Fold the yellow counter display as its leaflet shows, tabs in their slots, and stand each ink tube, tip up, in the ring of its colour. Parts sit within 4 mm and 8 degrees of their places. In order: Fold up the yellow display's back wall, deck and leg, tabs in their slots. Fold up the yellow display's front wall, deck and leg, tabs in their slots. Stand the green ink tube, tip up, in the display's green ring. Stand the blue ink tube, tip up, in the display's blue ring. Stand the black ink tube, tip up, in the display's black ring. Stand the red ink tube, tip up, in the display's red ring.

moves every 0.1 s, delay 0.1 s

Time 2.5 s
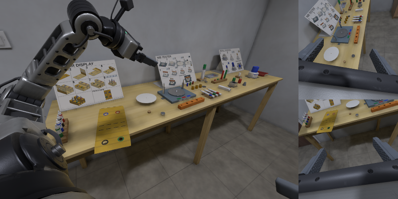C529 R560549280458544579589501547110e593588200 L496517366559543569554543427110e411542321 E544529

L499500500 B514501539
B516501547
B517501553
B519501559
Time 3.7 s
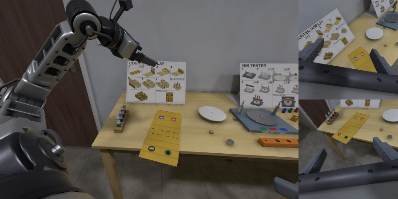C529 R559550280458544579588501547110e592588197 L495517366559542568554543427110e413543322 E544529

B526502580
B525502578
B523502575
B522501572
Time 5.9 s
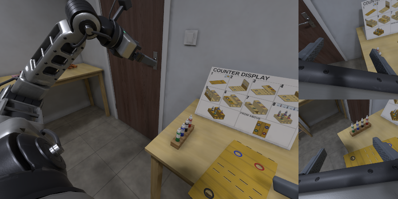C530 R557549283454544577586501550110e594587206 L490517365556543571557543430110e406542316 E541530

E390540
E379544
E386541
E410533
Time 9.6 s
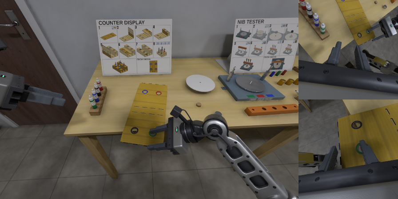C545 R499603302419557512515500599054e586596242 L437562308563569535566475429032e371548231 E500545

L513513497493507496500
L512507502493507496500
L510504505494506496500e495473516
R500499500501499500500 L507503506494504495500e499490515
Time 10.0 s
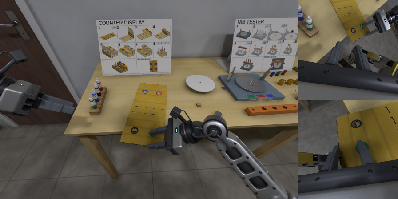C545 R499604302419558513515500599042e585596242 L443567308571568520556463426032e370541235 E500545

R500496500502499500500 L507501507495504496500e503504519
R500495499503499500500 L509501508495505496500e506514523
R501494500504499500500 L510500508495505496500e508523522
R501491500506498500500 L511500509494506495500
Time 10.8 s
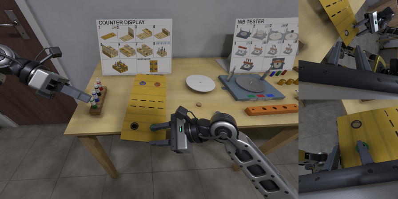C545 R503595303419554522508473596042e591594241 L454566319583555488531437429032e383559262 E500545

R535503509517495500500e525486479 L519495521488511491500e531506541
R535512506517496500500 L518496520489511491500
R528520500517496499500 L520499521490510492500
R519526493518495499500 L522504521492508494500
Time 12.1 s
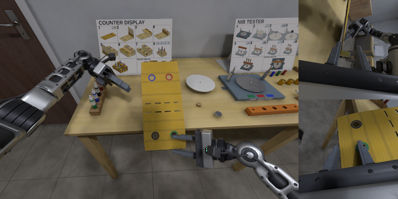C545 R521609301416543533496433575042e603585220 L479576340584534458503419442032e417561293 E500545

L515508502
L531515505499499500500
L538512505
L535505503500500500500
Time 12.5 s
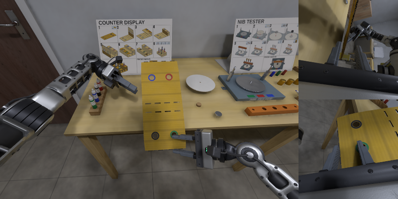C545 R521609301416543533496433575042e603585220 L489580342585533458504418443032e425562295 E500545

R500500500 L529500502
L521500501
L511500501
L505500501
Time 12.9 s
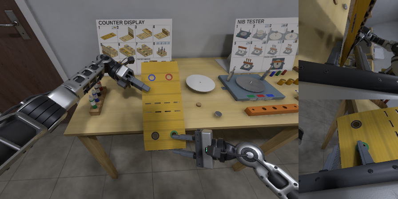C545 R521609301416543533496433575042e603585220 L499580342585533458503418442032e431561296 E500545

hold
hold
L499500500500500500468
hold
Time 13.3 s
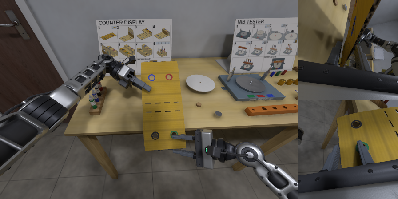C545 R521609301416543533496433575042e603585220 L499580343585533458503418442031e431561297 E500545

hold
hold
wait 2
R501498499501500500514
R504496498500500500511
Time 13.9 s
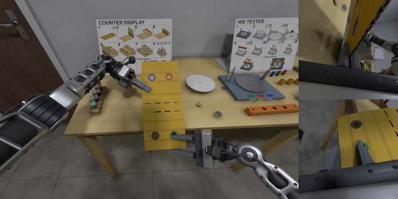C545 R521609301416543533496433575042e603585220 L499580343585533458503418442002e431561297 E500545

R511490497499500500500
R519484499497500499500
R527480509493501498500
R531478520489501497500 L501502499501500500500
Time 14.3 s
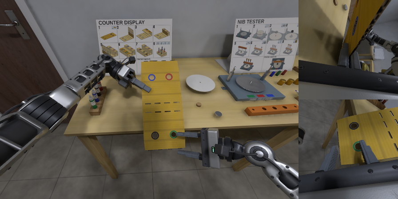C545 R527604301417545532495436577053e609579221 L499580343585533458504418442002e431561297 E500545

R530476526487501497500 L501510497507500500500
R526475528486501496500 L500519495514500501500
R517474531486501496500 L500522494517500501500
R510473534487501496532 L500523495517500501500
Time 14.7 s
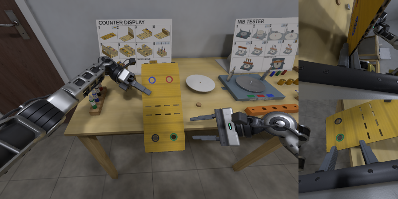C545 R538594310419554525494450587053e614574232 L500585341584538462504425434002e428564294 E500545

R505473536487501496500 L500524495517500501500
R501472538487501496500 L500523495518500501500
R499473539487502496500 L500521496517500501500
R497475540488502496500 L500519497514500501500
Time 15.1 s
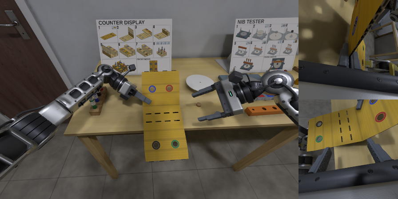C545 R541582326423563514493470595085e611570256 L500595339584548474505445417002e422571289 E500545

R494478541490501497500 L501515497512500501500
R491482542491501497500 L500511498509500501500
R488486543492501498500 L500506499505500500500
R485489544494501498500 L500502500502500500500
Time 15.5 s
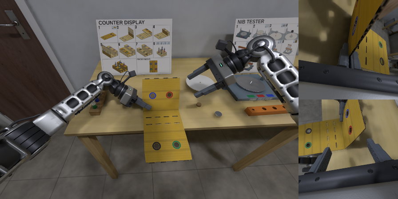C545 R538572346427568502493489599085e596561284 L500601338583553483506461408002e418574284 E500545

R483493544495501498500
R480495541496501498500
R474500532497501498500
R467505522498501499500
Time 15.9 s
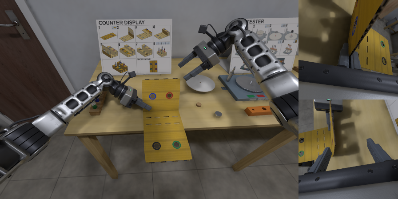C545 R530569364429570496493499600085e578548299 L500601338583553483506462408002e418574284 E500545

R460510511
R458512503
R473508500
R491503500
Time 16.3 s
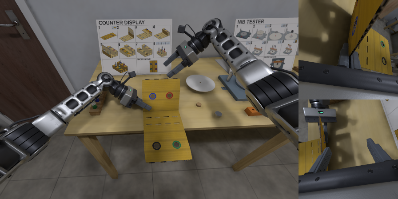C545 R513573368429571495494500600085e568548301 L500601338583553483506462408002e418574284 E500545

hold
hold
hold
hold
R501499486e511516493
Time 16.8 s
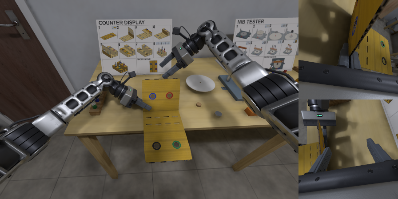C545 R512573368429571496494500600085e568548301 L500601338583553483506462408002e418574284 E500545

R502498472
R503499466
R502500465
R501503466
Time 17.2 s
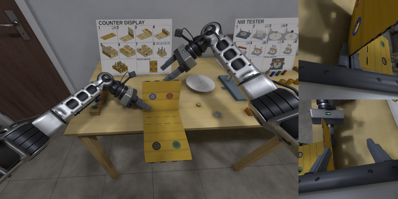C545 R513572358429571497495499600084e577557296 L500601338583553483505463407002e418574284 E500545

R501507467
R501513469
R501517472
R501521477
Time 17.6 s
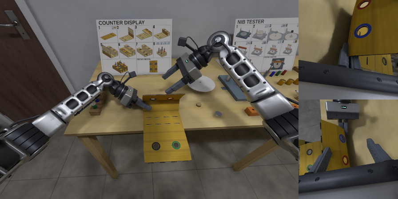C545 R514577342429571497495499600084e587567286 L500601337583553483505463407002e418574284 E500545

R501523482
R501525486
R500525490
R500524497
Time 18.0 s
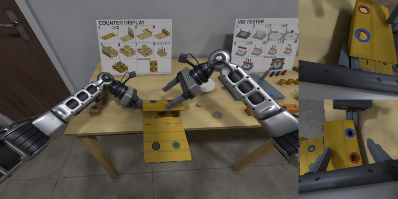C545 R514587335429570497495499600084e591573279 L500601338583554483505463407002e418574284 E500545

R500522503
R500519507
R500515507
R500511506
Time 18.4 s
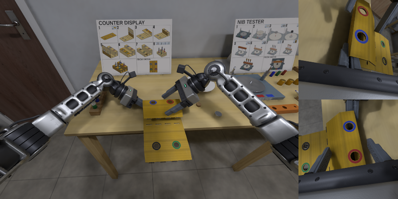C545 R514594335429570496494500600085e590574279 L500601338583553484505463407002e418574284 E500545

R500507506500500499460
R500506505500500499460
R500504505501501500463 L500502500500500500500
R500500501 L501502499505501501500
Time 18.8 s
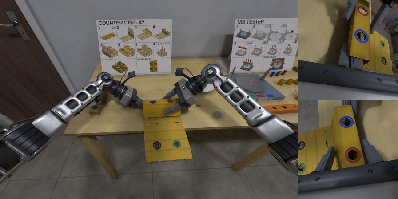C545 R514597337430571495494501600051e588575279 L500601338583553484506463407002e418574284 E500545

R500499497 L500502499510500501500
R500498495 L500502498513500501500
R500498495 L500502498513500501500
R500498495 L500502498512500501500
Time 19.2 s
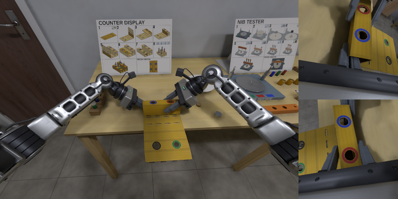C545 R514597336429571496494500600045e589575278 L500601337583556491506475403002e415575282 E500545

R500499495 L500502498512500501500
R500500495 L500502498512500501500
R500501495 L500502498512501501500
R500508497 L500502499507501500500
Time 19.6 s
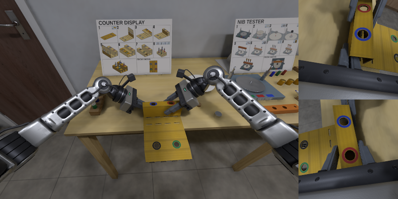C545 R514597333429571496494500600045e591575277 L500601337582557502507494400002e411576279 E500545

R500513499
R500512500 L500502500500500500500
R500507501500500500496
R500506501
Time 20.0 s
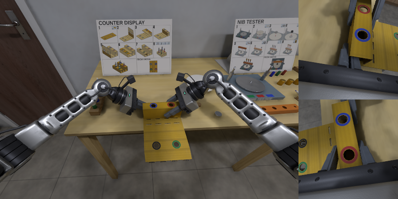C545 R514600332429570496494500600045e591577275 L500601337582557506506501400002e410577278 E500545

R500506501500500499493
R500505500
R500505499
hold
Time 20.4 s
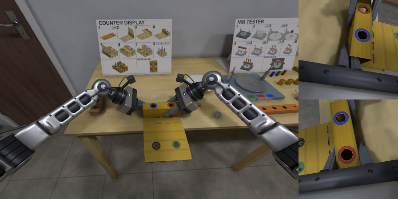C545 R514601333429570496494500600039e591577275 L500601336582557505506501400002e410577278 E500545

R500505500499500500494
R500505500
R500506499
hold
R500506499499500499514
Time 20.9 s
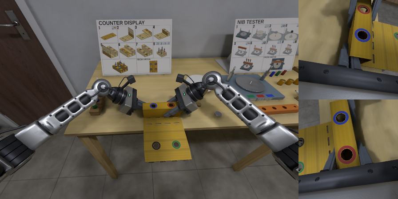C545 R514601333429570496494499600039e591577275 L500601337582557505506501400002e410577278 E500545

R500505499499500499511e497504498
R499501500
R500495501
R500492501
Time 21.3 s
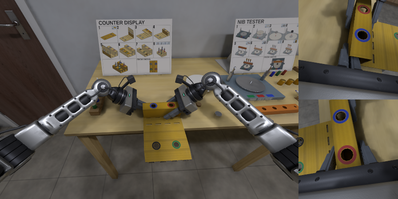C545 R514601333430571496494500600050e590578275 L500601336582557505506501400002e410577277 E500545

R498484500
R495475500
R494471500
R494473502
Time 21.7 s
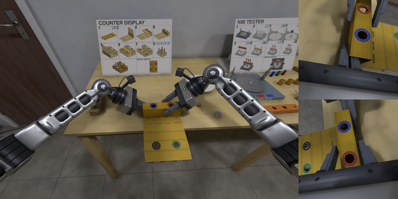C545 R513593333430571496494500600050e590576277 L500601336582557505506501400002e410577277 E500545

R495485509
R496497515
R497505511
R499506504
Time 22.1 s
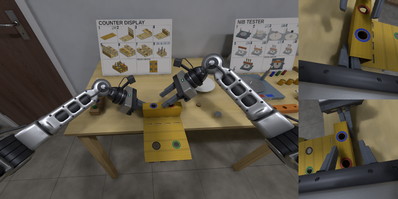C545 R511588337430571496494500600050e588572282 L500601336582557505506501400002e410577277 E500545

R500505501
R500502500
R500495500
R500489500
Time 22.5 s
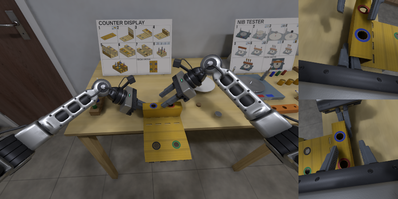C545 R511589337430571496494501600050e587573282 L500601336582557505506501400002e410577277 E500545

R500490501
hold
hold
R500500500
R502500497500500500460
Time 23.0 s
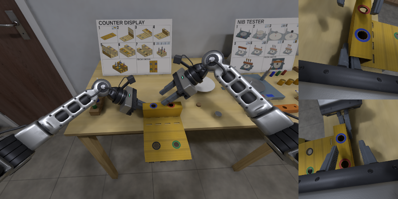C545 R511586337430571496494500600050e587571283 L500601336582557505506501400002e410577277 E500545

R510499484500500500460
R518499471500500500460
R521499465500500500483
R519500467
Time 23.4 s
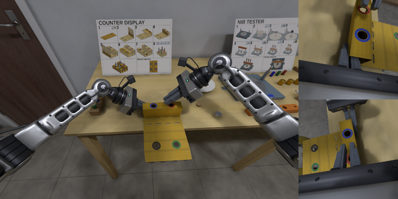C545 R515585330430571496495500600009e593572278 L500601336582557505506501400002e410577277 E500545

R513509478
R505520491e504509485
R501534498
R500541500
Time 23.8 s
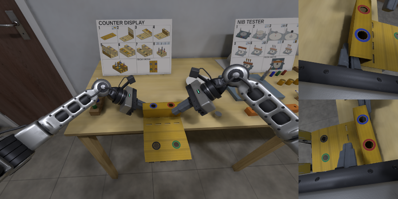C545 R521591321430571496494500600000e600576267 L500601336582557505506501400002e410577277 E500545

R500533500
R500520500 L500502500499500500514
L499502500499500500511
R500502500 L496498500
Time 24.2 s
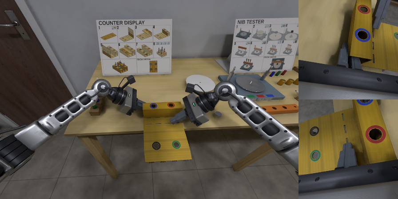C545 R521603321429571496494500600000e599579264 L500602336582558505506500400016e410577277 E500545

R500503500500500500500 L484492500
L473487498501500500500
L471487495503500500500
L476490492505500500500
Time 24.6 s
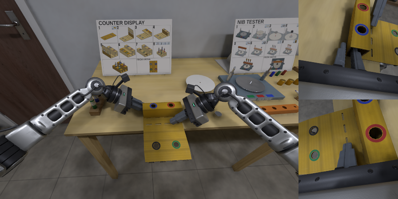C545 R521603321429570496494500600000e599579264 L493599336582557505506501400013e405575275 E500545

L485495486510500501500e480501479
L493498480516500501517
L497500477518500501500
L497500478518500501500
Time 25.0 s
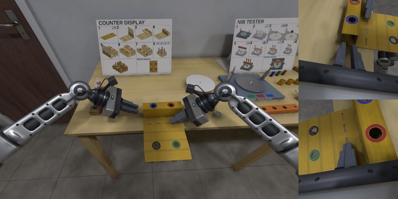C545 R521603321429570496494500600000e599579264 L486596328581556517506520402030e394575263 E500545

L498500479517500501500
L498501480517501501500
L499502481518501501500
L499502483518500501500
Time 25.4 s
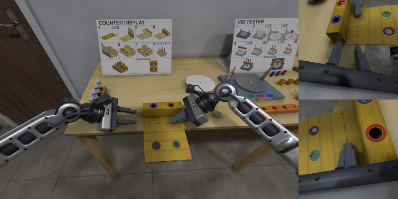C545 R521603321429570496494500600000e599579264 L485596319580551531505546411030e387574252 E500545

L500502484517500500500
L500503485517500500500
L500503486518500501500
L500503486518500501500
